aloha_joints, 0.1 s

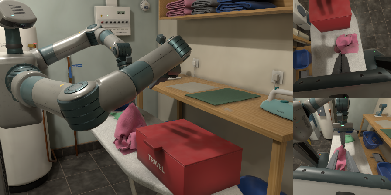R joints 94 80 -75 99 -36 86 -54, 490 -373 1156, 1 82 -57, 98 -10 -14, 30. L joints 113 1 -102 96 -68 55 1, 498 -215 1031, 0 -36 -93, -100 0 0, 2. Torso joints 665. Base. Camera 38 -1261 1369, 44 86 -25, 89 -46 -2
[1.974, 0.009, -1.786, 1.684, -1.192, 0.960, 0.015, 0.01, 1.644, 1.400, -1.305, 1.724, -0.621, 1.494, -0.935, 0.23, 0.665, 0.000, 0.000, 0.000]

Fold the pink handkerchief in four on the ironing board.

[2.032, 0.015, -1.713, 1.635, -1.108, 1.056, -0.023, 0.00, 1.644, 1.400, -1.305, 1.724, -0.622, 1.494, -0.935, 0.23, 0.665, 0.000, 0.000, 0.000]
